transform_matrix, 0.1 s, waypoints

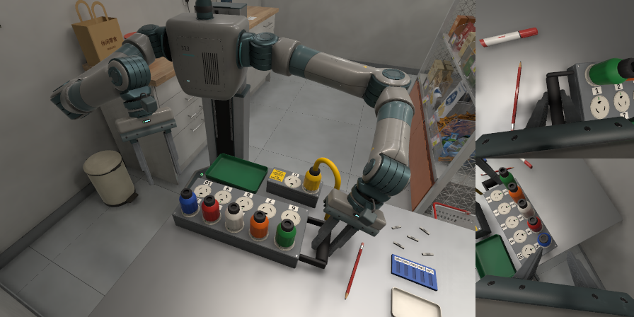R 626 105 188, 23 24 -94, 72 -69 0, 63. L 616 544 31, 22 -30 -93, -6 -95 29, 30. Camera 1000 440 646, -71 -24 -66, -31 95 -2
right matrix: 0.649 0.724 0.235 0.626 0.681 -0.690 0.244 0.105 0.339 0.001 -0.941 0.188; gripper: 0.063
left matrix: 0.973 -0.062 0.223 0.616 0.007 -0.955 -0.297 0.544 0.231 0.290 -0.928 0.031; gripper: 0.030

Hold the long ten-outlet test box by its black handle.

right matrix: 0.651 0.721 0.236 0.626 0.676 -0.693 0.251 0.105 0.345 -0.004 -0.939 0.188
left matrix: 0.972 -0.067 0.224 0.614 0.004 -0.953 -0.302 0.500 0.233 0.295 -0.927 0.030; gripper: 0.000
